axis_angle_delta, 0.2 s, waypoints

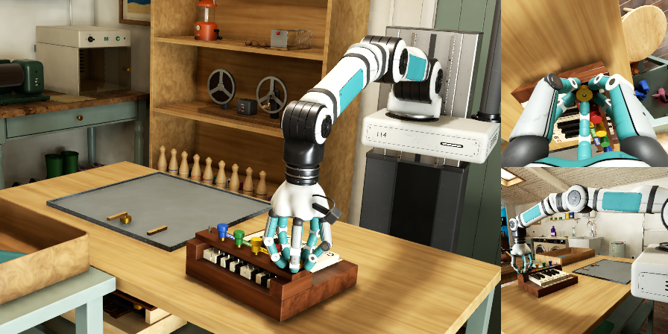R 807 -16 906, 0 0 -100, 5 -100 0, 31, tips 0 -24 147, 22 -7 146, 14 19 147, -14 19 147, -22 -8 147. Base. Camera 1770 367 1358, -86 -43 -26, -46 89 5

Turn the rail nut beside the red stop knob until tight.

position: 0.0 0.0 0.0; rotation: 0.07 -0.78 0.62 0.8; gripper: 2.8; thumb: 0.0 0.3 0.0; index: -0.2 0.0 0.0; middle: -0.2 -0.2 0.0; ring: 0.1 -0.3 0.0; little: 0.2 0.1 0.0
